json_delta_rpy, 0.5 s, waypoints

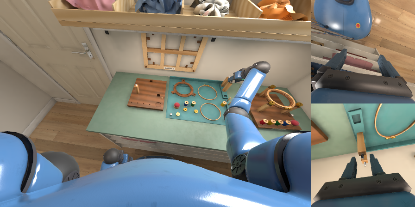R 679 -587 963, 49 -7 -87, 14 99 0, 40. L 161 212 737, 0 0 -100, 0 100 0, 94. Base. Camera 100 0 1525, 55 0 -84, 0 -100 0

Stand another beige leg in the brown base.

{"right": {"position": {"x": -0.1, "y": -0.2, "z": -36.9}, "rotation": {"roll": 0.0, "pitch": -0.1, "yaw": 0.3}}, "left": {"position": {"x": 0.0, "y": -0.1, "z": 0.0}}, "base": {"forward": 0.2, "left": 0.0, "turn_left": 0.0}}
